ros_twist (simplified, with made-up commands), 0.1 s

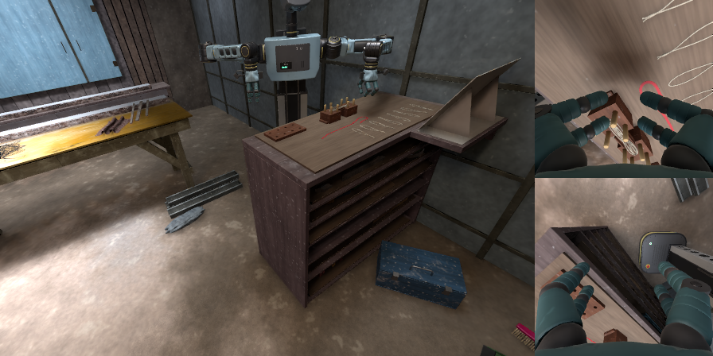R 398 -215 1028, 0 0 -100, -100 0 0, 89, tips 18 -53 131, 19 53 131, -19 53 131, -19 -53 131. L 381 366 986, 0 -1 -100, 99 10 0, 34, tips 19 25 109, 19 -25 109, -19 -25 110, -19 25 110. Base. Camera 1682 -66 1403, -82 -8 -57, -4 100 -8

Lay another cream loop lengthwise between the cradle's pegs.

right_twist: {linear: {x: 0.000, y: 0.000, z: 0.000}, angular: {x: 0.00, y: 0.00, z: 0.00}}
right_gripper: {position: 0.090}
right_thumb: {thumb_x: 0.000, thumb_y: 0.000, thumb_z: 0.000}
right_index: {index_x: 0.000, index_y: 0.000, index_z: 0.000}
right_middle: {middle_x: 0.000, middle_y: 0.000, middle_z: 0.000}
right_ring: {ring_x: 0.000, ring_y: 0.000, ring_z: 0.000}
left_twist: {linear: {x: -0.039, y: 0.258, z: -0.042}, angular: {x: -0.02, y: -0.03, z: -0.95}}
left_gripper: {position: 0.034}
left_thumb: {thumb_x: 0.000, thumb_y: 0.000, thumb_z: 0.000}
left_index: {index_x: 0.000, index_y: 0.000, index_z: 0.000}
left_middle: {middle_x: 0.000, middle_y: 0.000, middle_z: 0.000}
left_ring: {ring_x: 0.000, ring_y: 0.000, ring_z: 0.000}
cmd_vel: {linear: {x: 0.000, y: 0.000}, angular: {z: 0.00}}
